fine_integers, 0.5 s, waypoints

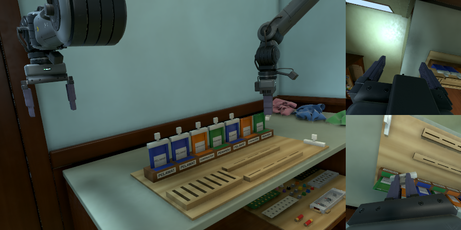R 348 -437 142, 1 0 -100, -48 88 0, 16. L 526 277 259, 0 0 -100, 0 -100 0, 94. Base. Camera -225 380 349, 82 -54 -20, -56 -82 -9
34798,-43673,14184,-7824,30375,-11,1603,52585,27678,25946,-31407,-1,-6,9400,0,0,0

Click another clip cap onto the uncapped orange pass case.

42240,-39943,15981,-82,31373,-2,2,52573,27659,25938,-31416,1,0,9400,1,5,2
